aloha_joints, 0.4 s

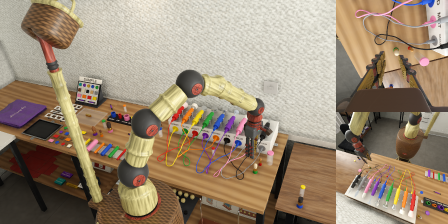R joints 34 24 29 78 1 49 -111, 559 -348 156, 0 1 -100, 97 -23 -1, 36. Torso joints 246. Base. Camera -702 -670 1319, 70 44 -57, 46 -88 -11
[0.589, 0.419, 0.515, 1.367, 0.015, 0.847, -1.936, 0.28, 0.246, 0.000, 0.000, 0.000]

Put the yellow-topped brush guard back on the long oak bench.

[0.737, 0.601, 0.443, 1.174, 0.003, 0.931, -2.179, 0.28, 0.246, 0.000, 0.000, 0.000]
